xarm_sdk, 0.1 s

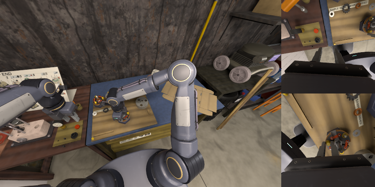R 382 20 79, 0 0 -100, 94 -33 0, 17. L 373 256 204, 0 0 -100, -26 -97 0, 40. Base. Camera 49 -20 666, 65 -18 -74, -27 -96 0
right.set_servo_cartesian([381.7, 19.6, 79.1, 180.0, -0.1, 70.5])
right.set_gripper_position(131)
left.set_servo_cartesian([373.0, 255.5, 204.0, -180.0, 0.1, -15.0])
left.set_gripper_position(308)
base.move(0.0, 0.0, 0.0)

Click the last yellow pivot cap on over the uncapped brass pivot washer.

right.set_servo_cartesian([381.5, 19.4, 80.5, 180.0, -0.1, 70.5])
right.set_gripper_position(209)
left.set_servo_cartesian([371.9, 255.7, 202.3, -180.0, 0.1, -15.0])
base.move(-0.3, 0.1, 0.0)
